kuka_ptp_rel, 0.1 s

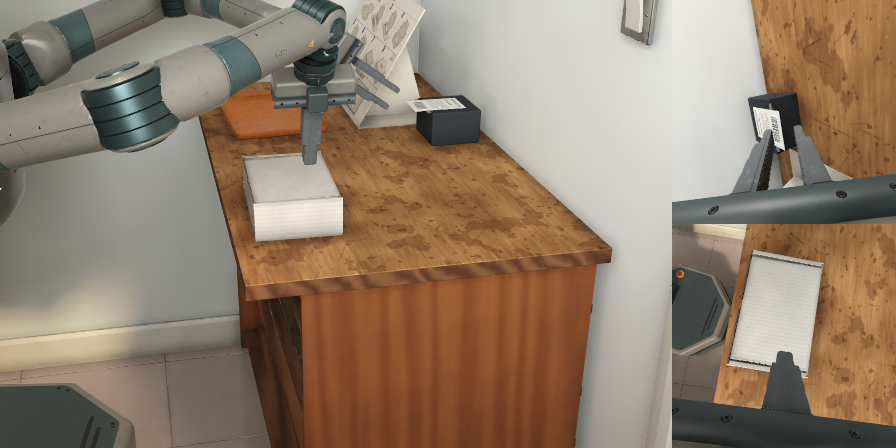R joints 110 30 -95 79 121 -85 -50, 667 -106 142, -5 34 -94, 99 16 0, 0. L joints 112 46 -114 96 50 -56 -13, 840 353 106, 81 14 -58, -57 -10 -82, 30. Torso joints 485. Base. Camera 658 -1579 682, 3 91 -41, 100 -4 0

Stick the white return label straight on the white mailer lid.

L: PTP_REL {A1 -1.05, A2 -0.76, A3 0.12, A4 -3.06, A5 0.66, A6 2.00, A7 -1.72}
